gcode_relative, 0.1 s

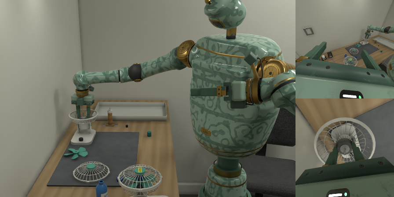R 421 -652 923, 0 0 -100, -73 69 0, 43. L 434 287 1307, 46 -87 -17, -88 -41 -24, 110. Camera 1042 944 1579, -51 -80 -31, -84 54 0

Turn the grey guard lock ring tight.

T1 G91 G1 X0.0 Y0.0 Z0.0 A0.0 B-0.1 C-12.0 S36.7
